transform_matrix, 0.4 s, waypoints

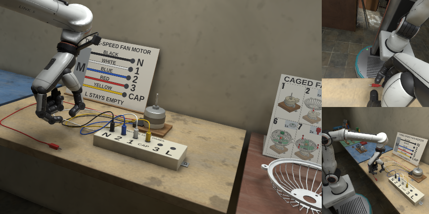R 423 -220 92, 16 -30 -94, -89 37 -27, 8, tips 24 46 155, 25 88 157, 9 61 105, -14 57 94, -30 55 84. Base. Camera -211 -757 444, 88 35 -33, 40 -91 13
matrix: -0.432 -0.888 0.158 0.423 -0.877 0.373 -0.302 -0.220 0.209 -0.269 -0.940 0.092; gripper: 0.008; thumb: 0.024 0.046 0.155; index: 0.025 0.088 0.157; middle: 0.009 0.061 0.105; ring: -0.014 0.057 0.094; little: -0.030 0.055 0.084
base: 0.000 0.000 0.000

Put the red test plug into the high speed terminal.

matrix: -0.053 -0.997 0.053 0.397 -0.854 0.018 -0.519 -0.165 0.517 -0.073 -0.853 0.046; thumb: 0.024 0.045 0.155; index: 0.025 0.088 0.156; middle: 0.009 0.062 0.105
